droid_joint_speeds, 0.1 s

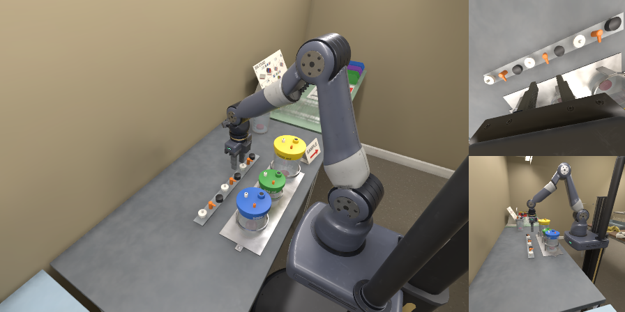R joints 12 34 95 0 51 -6, 475 -87 998, 0 0 -100, -9 -100 0, 40. Torso joints 582. Base. Camera 114 561 1636, 39 -67 -63, -86 -52 2

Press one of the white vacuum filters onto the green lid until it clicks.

[-0.30, 0.48, -0.21, 0.00, -0.26, 0.04, 0.64, 0.001, 0.000, 0.000, 0.00]
